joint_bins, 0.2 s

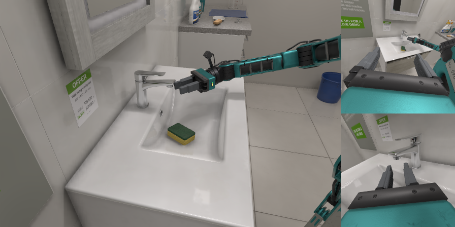R joints -50 45 46 86 -15 31 -107, 329 -646 894, 99 -8 -10, -9 -100 0, 31. L joints 48 26 -2 141 -88 86 12, 312 64 1191, 26 -93 -26, -96 -28 1, 94. Torso joints 168. Camera 729 -57 1275, -43 -70 -57, -85 52 0

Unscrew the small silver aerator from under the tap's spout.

121 144 126 129 127 114 141 85 128 128 128 128 128 128 128 255 128
